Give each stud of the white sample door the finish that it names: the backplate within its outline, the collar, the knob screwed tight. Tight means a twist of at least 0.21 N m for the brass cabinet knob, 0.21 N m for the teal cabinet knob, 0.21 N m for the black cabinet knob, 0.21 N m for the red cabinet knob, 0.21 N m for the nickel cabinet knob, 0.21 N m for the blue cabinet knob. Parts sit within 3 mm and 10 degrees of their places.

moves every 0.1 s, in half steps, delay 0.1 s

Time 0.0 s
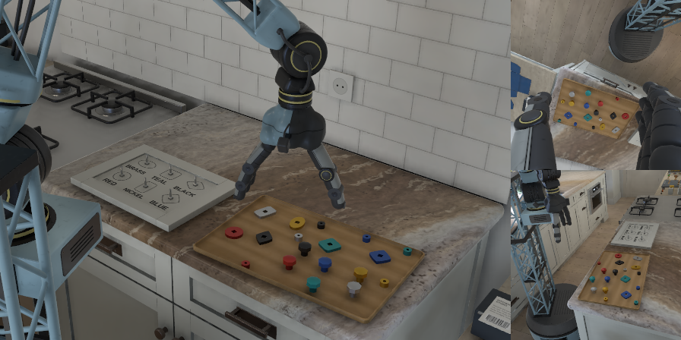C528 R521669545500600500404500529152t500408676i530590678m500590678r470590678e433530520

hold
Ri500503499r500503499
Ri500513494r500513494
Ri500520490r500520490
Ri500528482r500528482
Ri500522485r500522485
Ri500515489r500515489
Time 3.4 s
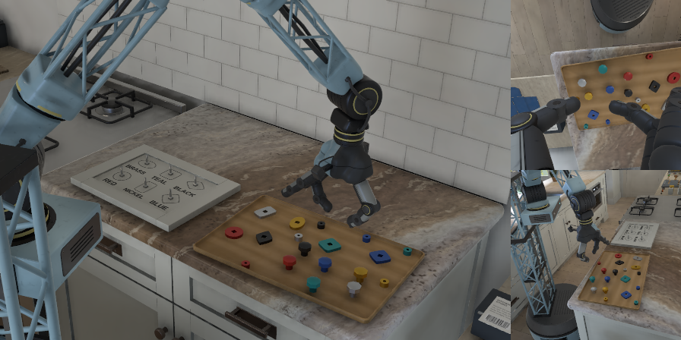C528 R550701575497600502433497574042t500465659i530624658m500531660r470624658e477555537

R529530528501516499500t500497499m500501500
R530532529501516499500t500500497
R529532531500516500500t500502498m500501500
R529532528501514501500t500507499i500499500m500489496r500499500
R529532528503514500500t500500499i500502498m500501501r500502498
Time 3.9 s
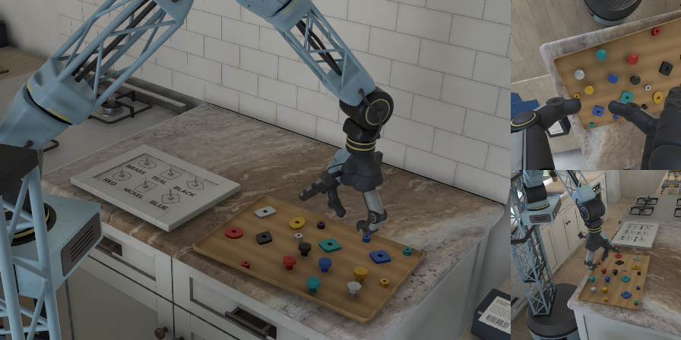C528 R558709582497600503444496582042t500465658i530623659m500530660r470623659e485563543

R529530528501516499500t500501499m500501501
R529530531501516499500m500507502
R529530531501514499500
R530534527500514500500i500505496m500502500r500505496
R529532528500516500500
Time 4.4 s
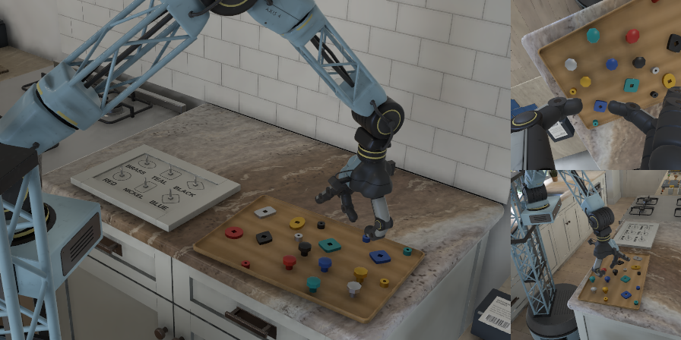C528 R566717590497600504455495589041t500467658i530621660m500531660r470621660e491573549

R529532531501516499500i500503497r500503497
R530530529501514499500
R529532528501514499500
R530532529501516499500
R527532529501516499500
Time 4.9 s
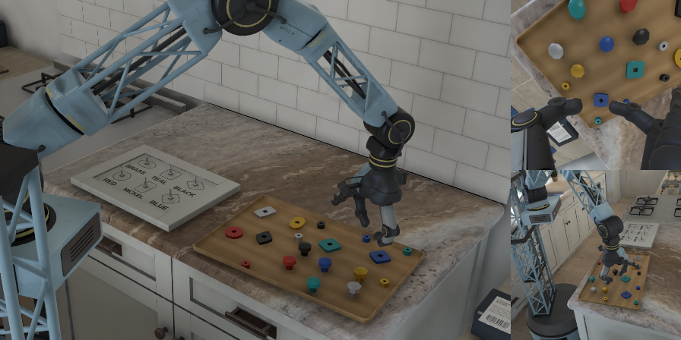C528 R573726597498600505468494594041t500466657i530625657m500531660r470625657e497583555

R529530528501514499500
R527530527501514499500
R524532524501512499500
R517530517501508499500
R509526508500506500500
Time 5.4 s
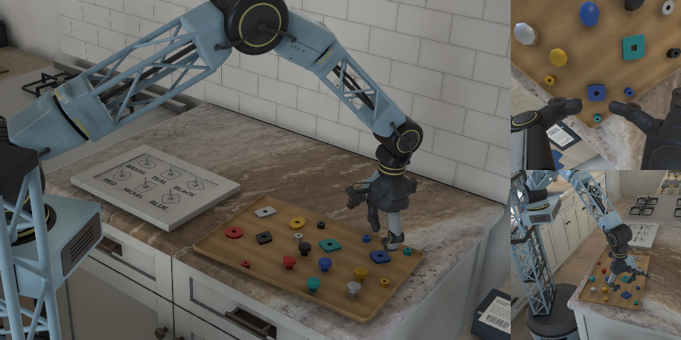C528 R580734604498600506480494598041t500466657i530625657m500531660r470625657e501593560

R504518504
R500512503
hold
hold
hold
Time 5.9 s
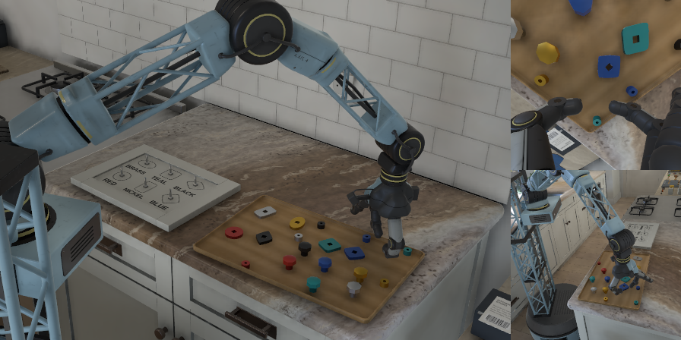C528 R581737605499600506482494598041t500466657i530625657m500531660r470625657e502596561

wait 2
R487498502503496500500
R470498505503490500500
R444498509504482501500
R427496512504476501500
R434498511504480501500
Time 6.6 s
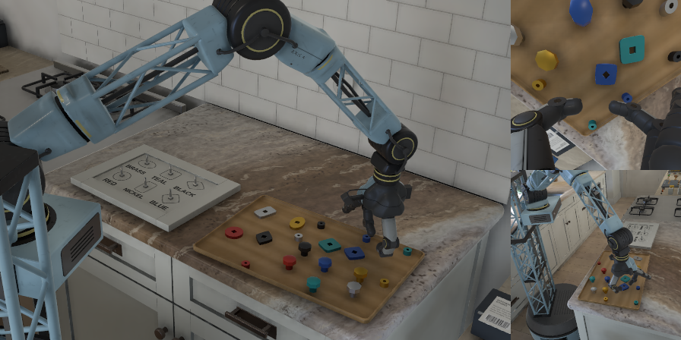C528 R573737606497600508473491596041t500466657i530625657m500531660r470625657e499590559

R455496506503486500500
R479500504501494501500
hold
hold
hold
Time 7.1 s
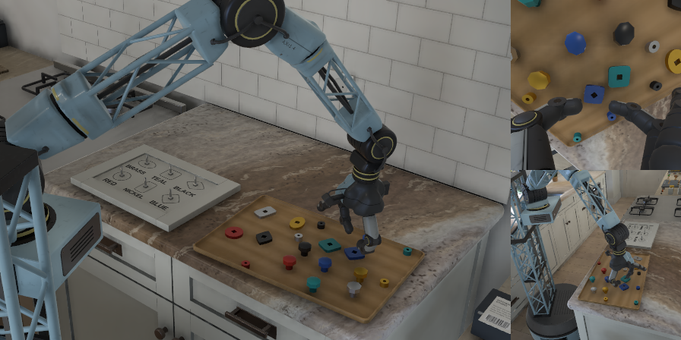C528 R565737608497599510465490593041t500466657i530625657m500531660r470625657e498587558

hold
R499504499
R499510499
R499522499500502500500
R500532500
